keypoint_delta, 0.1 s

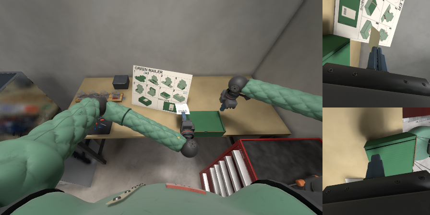R 386 644 482, 0 100 0, 1 0 -100, 0. L 127 612 420, -1 9 100, 0 -100 9, 0. Base. Head -2 52. Camera 792, 0 79 61, 100 0 0

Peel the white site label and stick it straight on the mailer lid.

R499500500501500504501500495 L563516478502495500502504500 B500500500
